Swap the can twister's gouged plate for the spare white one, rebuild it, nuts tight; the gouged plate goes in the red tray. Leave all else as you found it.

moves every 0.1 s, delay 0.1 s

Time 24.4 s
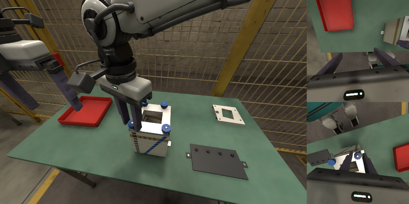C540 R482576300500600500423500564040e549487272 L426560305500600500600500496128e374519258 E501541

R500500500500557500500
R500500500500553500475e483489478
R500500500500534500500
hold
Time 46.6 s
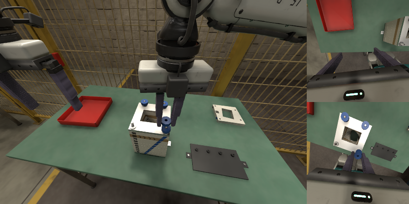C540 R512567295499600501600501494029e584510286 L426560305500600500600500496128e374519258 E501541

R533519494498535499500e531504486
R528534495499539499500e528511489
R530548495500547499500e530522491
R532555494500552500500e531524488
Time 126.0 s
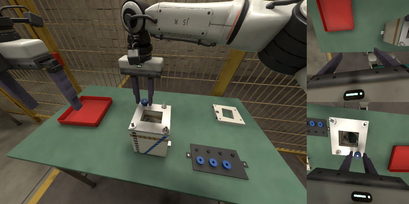C540 R491575327500600500405500533040e557512292 L426560305500600500600500496128e374519258 E501541

R500500499500558500500
R500500500500558500500
R500500500500557499500
R500500500500553500475
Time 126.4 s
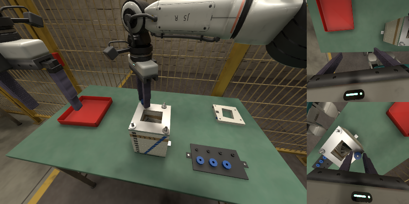C540 R491575327500600500464500593040e556508290 L426560305500600500600500496128e374519258 E501541

R500500500500534500500
hold
hold
R500500500500500500500
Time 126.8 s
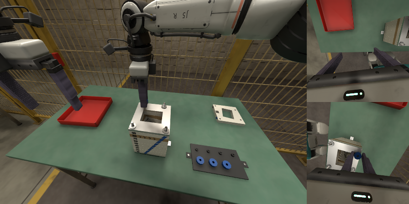C540 R491575327500600500504500600029e555506289 L426560305500600500600500496128e374519258 E501541

hold
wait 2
R500500500500476500500
R500500500500451500500
R500500500500443500500
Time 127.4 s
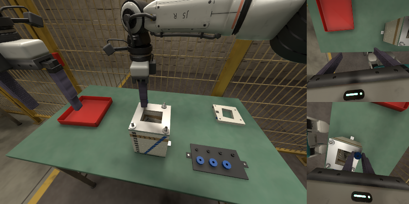C540 R491575327500600500490500600029e556507289 L426560305500600500600500496128e374519258 E501541

R500500500500443500500
R499500501500442500500
R499500501500442500500
R499500501500443500500
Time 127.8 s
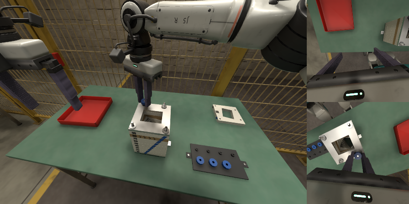C540 R491575327500600500418500557029e557511291 L426559305500600500600500496128e374519258 E501541

R499500501500443500500
R499500501500442500500e500505503
R499500501500442500500
R499500501500442500500
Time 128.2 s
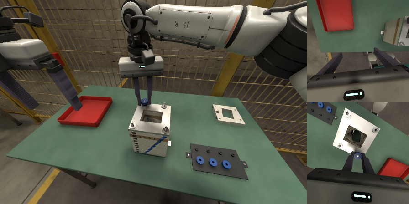C540 R491575327500600500403500474029e558515293 L426560305500600500600500496128e374519258 E501541

R498500501500442500500
R498500501500442500500
R498500501500443500500
R498500500500443500500
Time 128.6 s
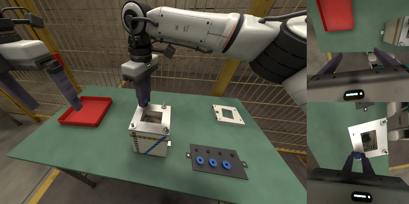C540 R491575327500600500458500409029e558518294 L426560305500600500600500496128e374519258 E501541

R498500500500442500500
R498500500500442500500
R498500500500442500500
R498500500500442500500
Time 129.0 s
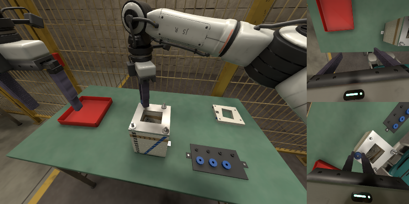C540 R491575327500600500542500409029e558521295 L426560305500600500600500496128e374519258 E501541

R498500500500442500500
R498500499500442500500
R498500499500442500500
R498500499500442500500
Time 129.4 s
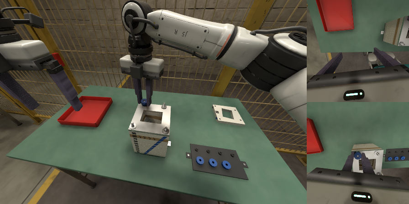C540 R491575327500600500596500474029e558524296 L426560305500600500600500496128e374519258 E501541

R499500499500442500500
R499500499500442500500
R499500499500446500511
R499500500500466500500
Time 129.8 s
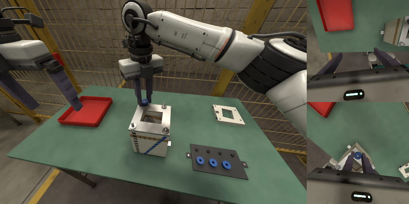C540 R491575327500600500582500557029e557525296 L426560305500600500600500496128e374519258 E501541

hold
hold
R500500500500504500500
R500500500500524500500
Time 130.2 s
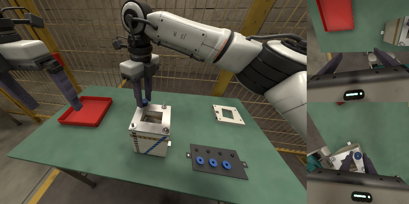C540 R491575327500600500562500579040e557526296 L426560305500600500600500496128e374519258 E501541

R500500500500546500500
R500500500500556500500
R500500500500558500500e501492498
R501500500500558500500
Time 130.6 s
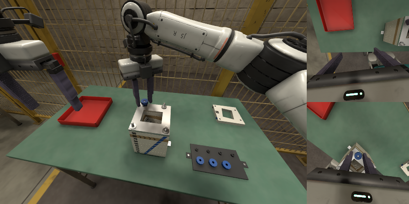C540 R491575327500600500594500533040e557525296 L426560305500600500600500496128e374519258 E501541

R501499500500558500500
R500500500500557500500
R499500500500557500500
R500500500500558500500
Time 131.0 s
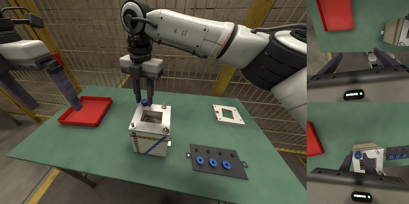C540 R491575327500600500586500449040e557522295 L426560305500600500600500496128e374519258 E501541

R500500500500558500500
R500500500500558501500
R500500500500557501500
R500499500500557500500
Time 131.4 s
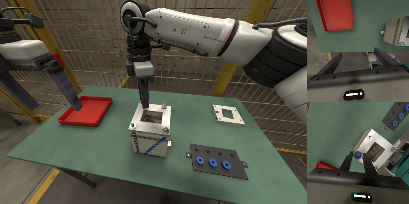C540 R491575327500600500516500401040e557520295 L426560305500600500600500496128e374519258 E501541

R500500500500558500500
R500500500500558500500e499491497
R500500500500558500500
R500500500500557500500
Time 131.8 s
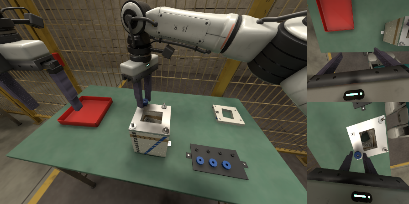C540 R491575327500600500435500424040e557517294 L426560305500600500600500496128e374519258 E501541

R500500500500557500500
R500500500500558500500
R500500500500558500500
R500500500500557500500
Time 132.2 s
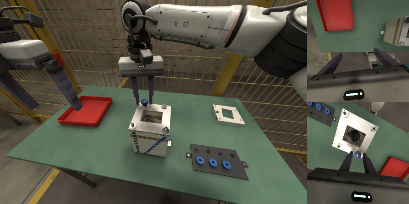C540 R491575327500600500400500501040e557514292 L426560305500600500600500496128e374519258 E501541

R500500500500557500500
R500500499500558499500
R500499500500558499500e496487493
R500500500500557500500
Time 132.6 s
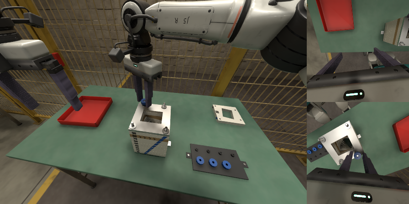C540 R491575327500600500436500577040e557510291 L426560305500600500600500496128e374519258 E501541

R500500500500553500475
R500500500500534500500
hold
hold
